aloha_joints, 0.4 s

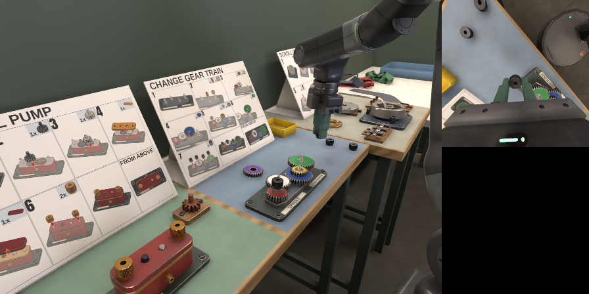R joints 20 30 80 0 70 -81, 501 -232 104, 0 0 -100, -87 48 -1, 26. Torso joints 377. Camera 57 524 442, 69 -59 -42, -65 -76 -1
[0.352, 0.517, 1.395, -0.002, 1.223, -1.416, 0.24, 0.377]

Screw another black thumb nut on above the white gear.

[0.195, 0.406, 1.522, -0.001, 1.209, -2.003, 0.00, 0.377]
